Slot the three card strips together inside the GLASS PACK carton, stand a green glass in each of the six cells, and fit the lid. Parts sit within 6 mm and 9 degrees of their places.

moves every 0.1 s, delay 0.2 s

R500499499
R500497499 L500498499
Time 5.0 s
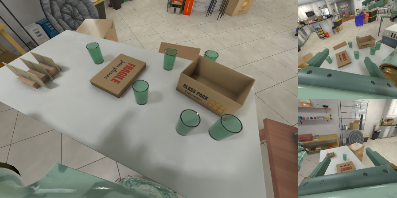C556 R519485307431517570567478571110e611524271 L435507279566529569555543429110e370542282 E515556

R499492498e501491495 L500492497e498495495
R499484497501500500500e502483490 L499484496501500500500e498489492
R499477495e501477487 L499478496e498484492
R500473497e499475488 L500474498e497481490
R500471499e498473489 L500471500e496478488
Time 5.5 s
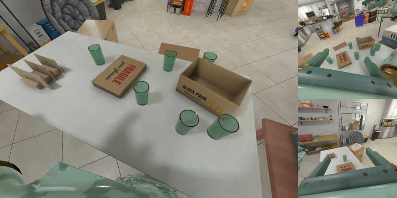C556 R520484310431516571567477571110e612525272 L436507281566529569555543429110e371544283 E515556

R500474499e498475490 L500473499e497480490
R500476499e499477490 L500475498e498481492
R501477500e499478490 L500477499e499482493
R501477500e499478491 L500476500e497483489
R500478500e499479491 L500477500e496484487
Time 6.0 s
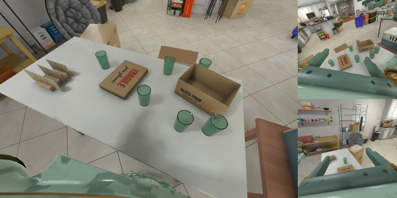C556 R522483316431516570567477571110e613524272 L438506287566529569555543429110e371546284 E515556

R500477500e498478492 L499474496501500500500e496481487
R500477501e498477492 L497473492502500499500e497478490
R501481501e499480493 L497476491502500499500e498480494
R501484501e499484494 L498481492502500499500e499483495
R501485501e499485494 L499482493502500500500e499484496
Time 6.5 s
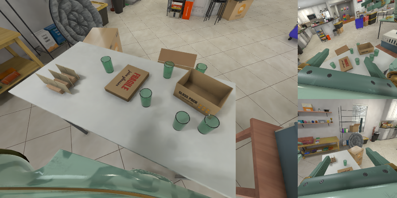C556 R523483321431517571567477571110e613524273 L438504289566527570556544430110e370547283 E515556

R500487501e500485493 L499485494e502486499
R500494501499500500500 L499491496501500500500
hold
hold
hold
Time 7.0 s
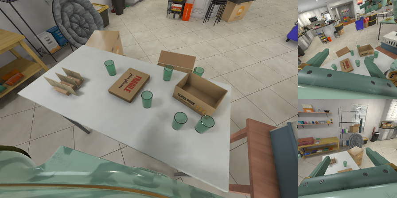C556 R524487325431517570567478571110e614526274 L438506290566526570556546431110e372548285 E515556

hold
hold
hold
L502500499500502501500
L504500497501503503500
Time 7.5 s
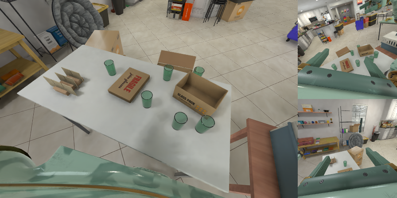C556 R524486325431517570567478571110e614526273 L438506290566526570556546431110e371548285 E515556

L507500496502505505500
L509501495502507506500
L512501493503510507500
L514501491503512508500
L516501489504513510500e500490503
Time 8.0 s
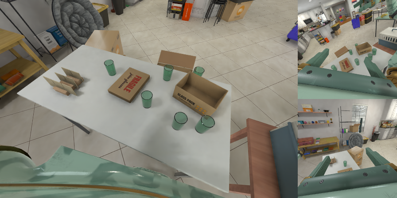C556 R524486325431517570567478571110e614526273 L442507288571530564544552427110e371546284 E515556

L517502486504515510500e500490502
L519502484504518510500e499491499
L520502482503520509500e499491498
L520502479503522508500e499492498
L520501475502524507500e500490500
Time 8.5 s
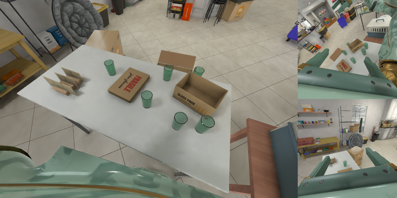C556 R524486325431517570567478571110e614526273 L453508280582540541508563423110e370541284 E515556

L520498473501525505500e499489498
L519495471500525503500e497489496
L518491469498526499500e497490494
Re500499500 L516486468496526496500e499491496
L515480470495524492500e499493495
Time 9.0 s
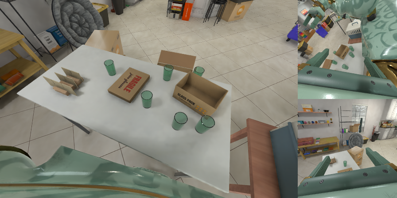C556 R524486325431517570567478571110e614526273 L463506266589545503471563428110e369536281 E515556

L513473474493522488500e499494494
L511465478490520484500e499495494
L509457485488516480500e499496492
L506452493484512478500e498497490
L502450499479509479500e496498488
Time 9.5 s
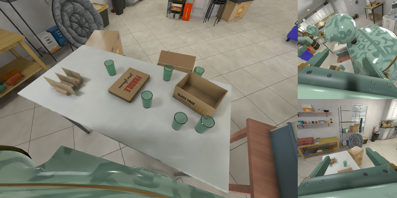C556 R524487325431517570567478571110e614526273 L468492255592523469462562431110e368532277 E515556

L497449505475506480500e496497486
L493449514472503480500e494498481
L489450525469501480500e495502483
L484452537468498480500e495504485
L480458549466495480500e496507487
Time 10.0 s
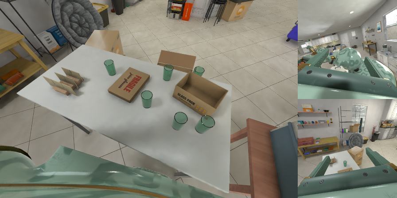C556 R524486324431517570567478571110e614525273 L466466260589474462473538411110e365530269 E515556

L476465558465492481500e496509486
L472476566463491483500e497510485
L469489573462491484500e497512484
L468502576461491486500e498512485
L471516577458493489500e497513489
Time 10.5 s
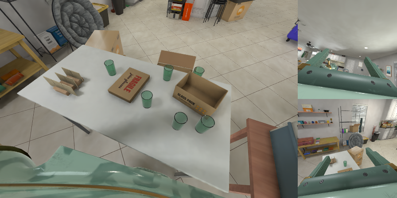C556 R524486325431517570567478571110e614526273 L454453291577436503490483402110e364535262 E515556

L484533577451499493500e500509496
L503551573444506498500e501503506
L517565566442509502500e501500516
L521573555446506507500e503496517
L513578547453500513500e502495516
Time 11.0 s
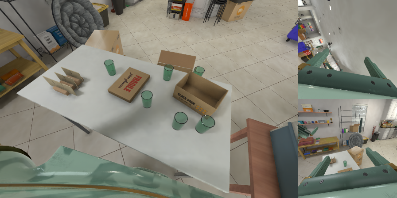C556 R524486324431517570567478571110e614525273 L450473329573458554487414451110e364539262 E515556

L501582544460494518500e502496514
L490582540466490521500e503496514
L482580534470489523500e503496513
L477577526472489523500e503496513
L472573518473489523500e503497512
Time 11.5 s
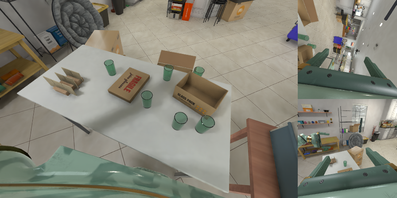C556 R524486325431517570567478571110e614525273 L449514351568524570517403518110e365537269 E515556

L468568511475489523500
L466562505477490523500
L464555501479491522500
L463549498481492522500
L463542495483492521500
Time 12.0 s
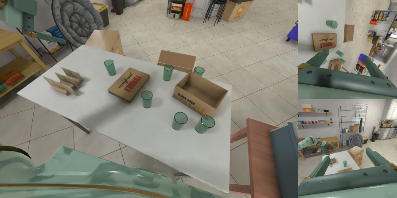C556 R524486324431517570567478571110e614525273 L430551356532577556545436563110e367535275 E515556

L464535493484493520500
L465529493486494520500
L467524493487495519500
L469520493489496517500
L471515493491497516500
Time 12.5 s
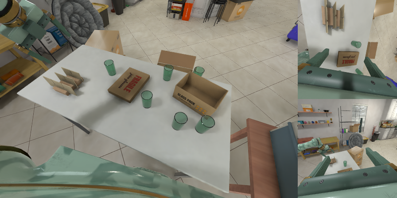C556 R524486324431517570567478571110e614525273 L412567353497594535553472580110e368535279 E515556

L474511494492497514500
L478508495493498513500
L481507495494498511500
L484505496495498510500
L487503497496499508500e501497504
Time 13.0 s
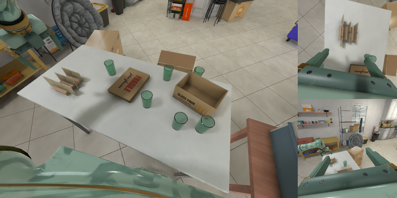C556 R524486324431517570567478571110e614525273 L401572350476594523554493584110e369536282 E515556

L490501498497500506500e501497503
L493500498498500504500e500498502
Le500500501
L499500500
hold
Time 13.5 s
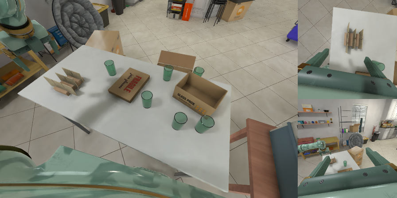C556 R524487325431517570567478571110e614526273 L396574349466592518553503585110e370536283 E515556

hold
hold
hold
hold
L500499499
hold
L500499499
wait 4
R498501498499498500500
R496502496499496501500
R494502494498495502500e501501499
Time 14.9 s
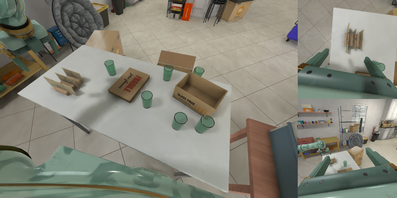C556 R523487324430518569566479572110e614526273 L396574349466592518553503585110e370536283 E515556

R492503493497493503500e502501498
R490503491495492503500e501500499
R489503489494490504500e500504501
R488502486494488506500e501505500
R488501485493487507500e502505499
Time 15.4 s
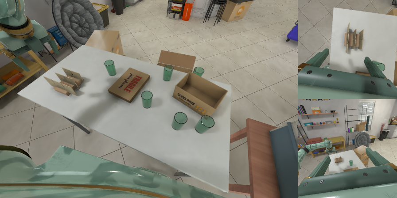C556 R519489321421518559557487581110e614527273 L396574349466592518553503585110e370536283 E515556

R488499484492487509500e502505499
R489495483491486511500e501506500
R490493482490485512500e501506500
R493489483489485514500e501507500
R495485484488486517500e502507499
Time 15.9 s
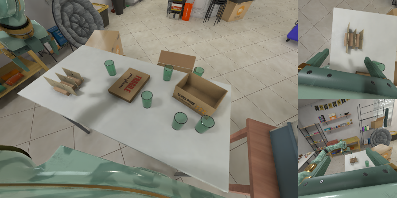C556 R513487312407510535536508593110e615530273 L396574349466592518553503585110e370536283 E515556

R499481487487487519500e502508499
R503477491485488521500e502509499
R507475497483490522500e502509499
R511474503482491523500e502509499
R516474511480493525500e501508499
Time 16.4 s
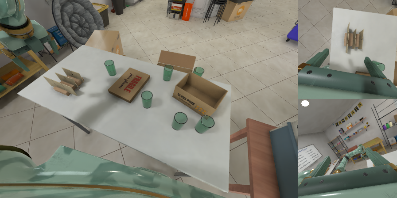C556 R514476308403480514504543590110e616533272 L396574349466592518553503585110e370536283 E515556

R521475519478496525500e501509499
R525479527476498525500e501509499
R528484535474500525500e501509499
R530493543472502524500e502510498
R531502547470503522500e502510498
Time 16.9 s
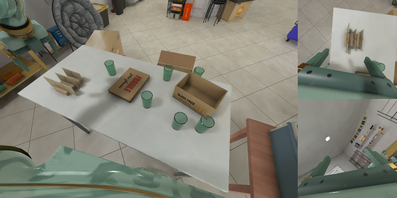C556 R526466321419447527474572565110e617537272 L396574349466592518553503585110e370536283 E515556

R530512551468503520500
R529522552467504517500
R526533551466504515500e501508498
R523542548465504513500e501510498
R518552543464503510500e500510499
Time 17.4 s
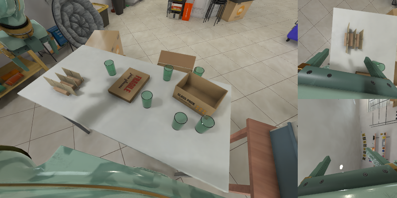C556 R541476348439451563451585520110e618542270 L396573349466592518553503585110e370536283 E515556

R514558536464502508500e501508497
R509562528464500507500e501508497
R505564519465498505500e501506498
R501565510466495504500e502507497
R497563502467493503500e501505498
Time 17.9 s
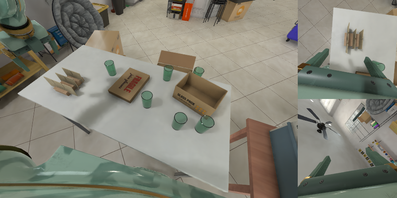C556 R546504363444487582442577473110e618547269 L396574349466592518553503585110e370536283 E515556

R494558494469492502500e501505498
R491552488472491502500e501505498
R490547483474490502500e501506497
R490542479476489502500e500505498
R490535476478489503500
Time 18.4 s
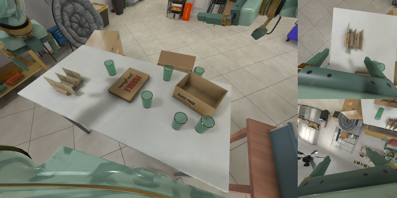C556 R543534359433525569446548430110e619550267 L396574349466592518553503585110e370536283 E515556

R490529475480489503500
R490523475483488503500
R491518476485489503500
R492514477487490503500
R494511479489491503500
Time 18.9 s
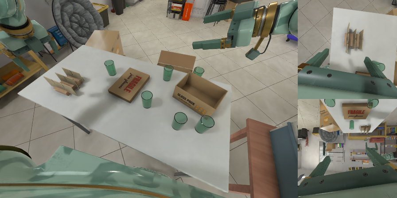C556 R538549347420541543461518410110e619552266 L396574349466592518553503585110e370536283 E515556

R495508482491492503500
R496505485493493503500
R497503488495494502500
R498502491496496501500
R499501494
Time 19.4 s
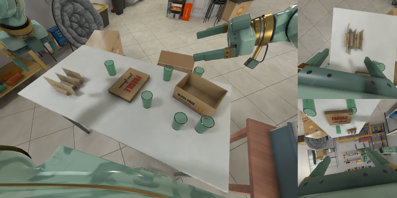C556 R536553338413542526473502404110e619554266 L396574349466592518553503585110e370536283 E515556

R499500497499499500500
hold
hold
hold
B503506494
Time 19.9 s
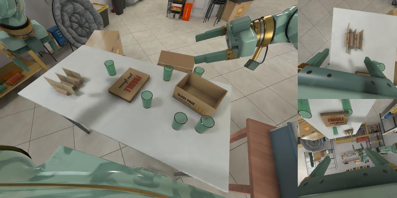C556 R536553337412542523475499403110e619554266 L396574349466592518553503585110e370536283 E515556

B509519481
B515532467
R497501503 B519540458
B520541458
B517534466
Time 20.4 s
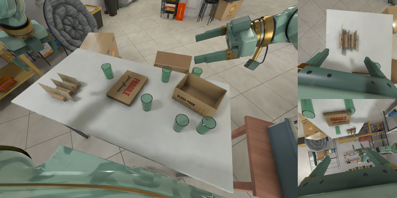C556 R536553337412542523475499403110e619554266 L396574349466592518553503585110e370536283 E515556

B510520480
hold
hold
hold
hold
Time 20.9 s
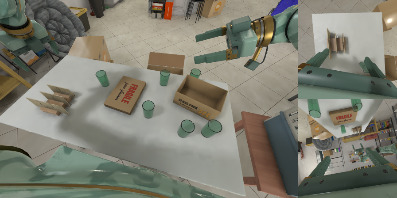C556 R536553337412542523475499403110e619554266 L396574349466592518553503585110e370536283 E515556

hold
hold
hold
hold
hold
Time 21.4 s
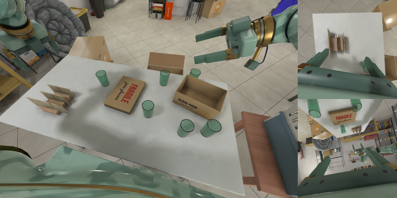C556 R536553337412542523475499403110e619554266 L396574349466592518553503585110e370536283 E515556

L496506501500498500460
L491514502500495500460
L484525504499491500460
L479534506499489500460
L478535506499489500477
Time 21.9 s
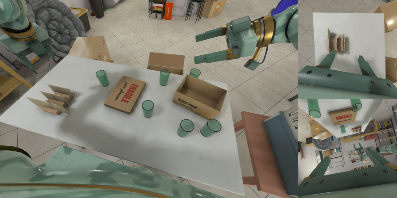C556 R536553337412542523475499403110e619554266 L391581351465593514545504589034e370537283 E515556

L481531505500490501500
L486523504500492501500
L490517503500494500500
L491521503500495500500
L490529502500495500500
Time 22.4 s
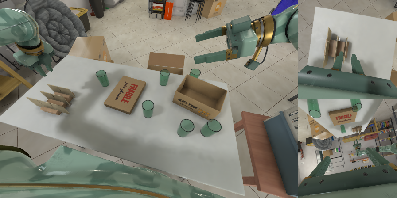C556 R536553337412542523475499403110e619554266 L383595353463592508531505595025e370538284 E515556

L492529502500496500500
L496524501500497500500
L499516500
L500509499
L500503499
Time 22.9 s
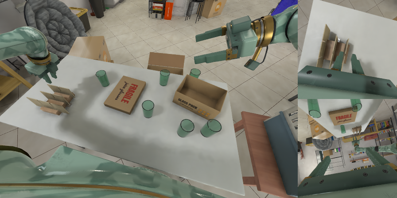C556 R536553337412542523475499403110e619554266 L381608354462592505526505596025e371541286 E515556

hold
hold
L498506499499501501500
L496514498499501502500
L495522497498501502500
L497525497
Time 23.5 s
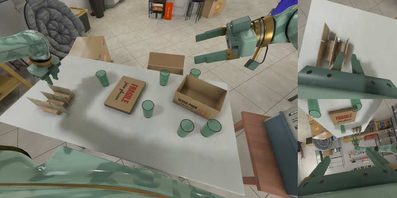C556 R536553337412542523475499403110e619554266 L380611353461592505527506596025e372541286 E515556

L499524497499501501500
L499519498
L500513499
L500508499
hold
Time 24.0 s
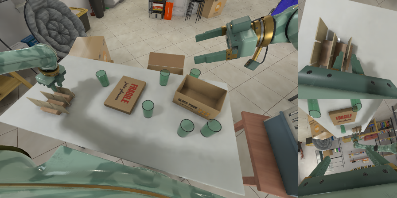C556 R536553337412542523475499403110e619554266 L379622352460591504528509596025e373544289 E515556

hold
hold
R500500499500500500460 L500499500500500500474
R500500499500500500460
R500499500500500500460
